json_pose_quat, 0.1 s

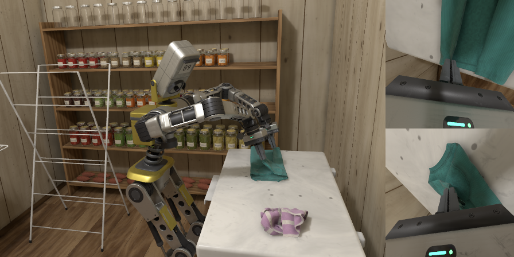R 494 50 932, 40 -14 -91, -86 30 -42, 2. L 505 335 886, 34 3 -94, -94 -7 -34, 3. Base. Camera 724 -1401 1535, -35 89 -30, 93 36 -4
{"right": {"position": [0.494, 0.050, 0.932], "rotation": [0.126, -0.565, 0.796, -0.177], "gripper": 0.002}, "left": {"position": [0.505, 0.335, 0.886], "rotation": [0.127, -0.721, 0.671, -0.115], "gripper": 0.003}, "base": [0.000, 0.000, 0.000]}

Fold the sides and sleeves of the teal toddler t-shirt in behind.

{"right": {"position": [0.479, 0.048, 0.916], "rotation": [0.121, -0.542, 0.812, -0.180], "gripper": 0.000}, "left": {"position": [0.500, 0.333, 0.882], "rotation": [0.141, -0.718, 0.669, -0.128], "gripper": 0.005}}
